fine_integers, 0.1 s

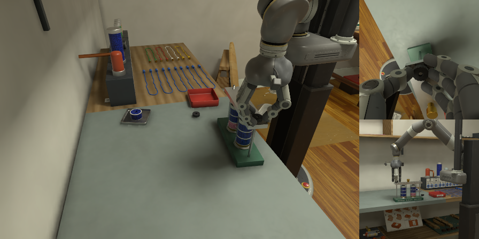R 437 424 190, 0 0 -100, 91 -42 0, 25, tips 0 -22 174, 30 16 176, 0 26 178, -30 15 175. Base. Camera 781 907 548, -19 -81 -56, -97 23 -1
43664,42435,19019,-26478,-16906,-7,2515,0,-2223,17435,3034,1604,17558,0,2622,17820,-3034,1547,17546,0,0,0

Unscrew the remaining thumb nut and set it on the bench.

43795,42276,19001,-21800,-22620,-3,1031,0,-1141,17102,3034,1561,17562,0,1322,17520,-3034,1446,17546,-1,0,1
